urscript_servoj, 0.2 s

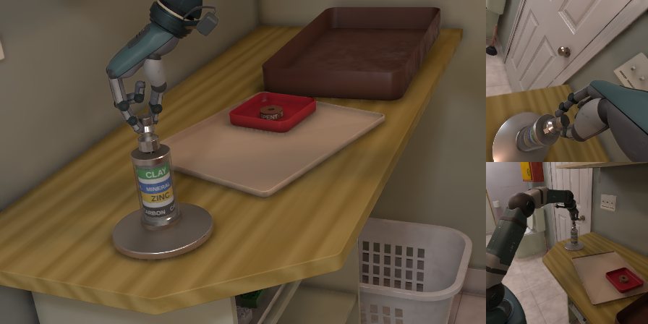R joints -17 36 63 44 0, 724 220 190, 0 0 -100, 96 30 0, 0, tips 3 35 124, 28 55 125, 7 44 70. Torso joints 530. Base. Camera 374 1158 565, 20 -89 -42, -98 -17 -10
servoj([-0.2987, 0.6286, 1.0968, 0.7728, -0.0026])
rq_move(255)
set_thumb([0.003, 0.035, 0.124])
set_index([0.028, 0.055, 0.125])
set_middle([0.007, 0.044, 0.070])
set_torso([0.530])
set_base([0.000, 0.000, 0.0000])

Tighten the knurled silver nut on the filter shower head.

set_thumb([0.014, 0.042, 0.123])
set_index([0.023, 0.045, 0.122])
set_base([0.000, 0.000, -0.0002])
